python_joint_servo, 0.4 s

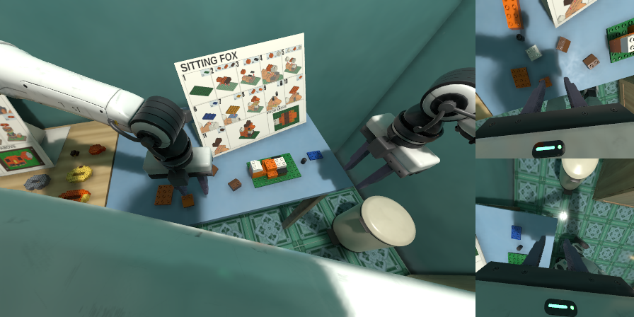R joints 67 55 -68 112 -101 97 -63, 420 -255 88, 0 0 -100, -89 -45 0, 47. L joints 101 47 -116 136 -98 72 104, 300 170 61, 0 0 -100, 26 -96 0, 48. Torso joints 317. Head 12 57. Camera 138 15 512, 53 11 -84, 21 -98 0
right.servo_j([1.171, 0.965, -1.193, 1.963, -1.759, 1.695, -1.094])
right.gripper.move(0.047)
left.servo_j([1.758, 0.819, -2.025, 2.372, -1.712, 1.256, 1.812])
left.gripper.move(0.048)
torso.move(0.317)
head.move(0.209, 0.995)

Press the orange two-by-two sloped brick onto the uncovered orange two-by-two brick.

right.servo_j([1.171, 0.965, -1.193, 1.963, -1.760, 1.695, -1.093])
left.servo_j([1.720, 0.926, -2.070, 2.444, -1.816, 1.260, 2.009])
